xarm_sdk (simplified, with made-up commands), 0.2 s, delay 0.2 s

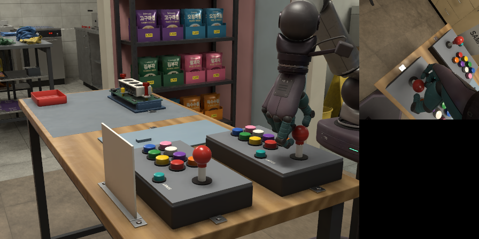R 497 261 89, -48 -16 -86, 82 28 -50, 28, tips 16 17 106, 16 76 107, 6 44 74, -10 40 65, -21 39 60. Camera 1038 923 363, -36 -89 -28, -92 38 -1
arm.set_servo_cartesian([497.0, 261.2, 89.3, -149.8, 0.0, 108.8])
arm.set_gripper_position(245)
arm.move_thumb(15.9, 17.4, 106.4)
arm.move_index(16.1, 76.4, 107.3)
arm.move_middle(6.4, 43.6, 74.3)
arm.move_ring(-10.0, 40.0, 65.5)
arm.move_little(-21.5, 39.1, 59.6)

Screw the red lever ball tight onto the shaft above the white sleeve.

arm.set_servo_cartesian([500.6, 262.5, 88.3, -149.9, -0.1, 171.6])
arm.set_gripper_position(247)
arm.move_thumb(16.1, 17.4, 106.4)
arm.move_index(15.9, 76.3, 107.2)
arm.move_middle(5.4, 43.8, 75.6)
arm.move_ring(-10.1, 40.0, 65.3)
arm.move_little(-20.9, 39.1, 59.1)
